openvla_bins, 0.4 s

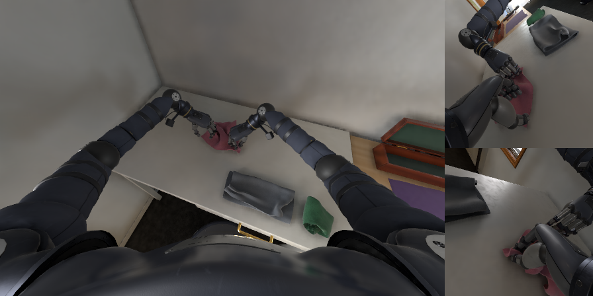R 69 -7 739, -5 56 83, -97 18 -18, 3, tips 15 32 126, 21 50 125, 4 52 125, -13 47 121, -28 49 109. L -86 -62 721, 5 55 84, -99 -11 13, 46, tips 15 -16 125, 21 -77 125, 4 -78 125, -12 -78 122, -28 -80 109. Base. Head 0 57. Camera 1437, 0 -54 -84

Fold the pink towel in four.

149 116 92 128 128 128 0 128 130 127 128 127 127 128 128 128 128 128 128 128 128 128 128 128 128 128 128 128 122 128 128 128 128 128 128 128 128 128 128 128 128 128 128 128 128 128 128 128 128
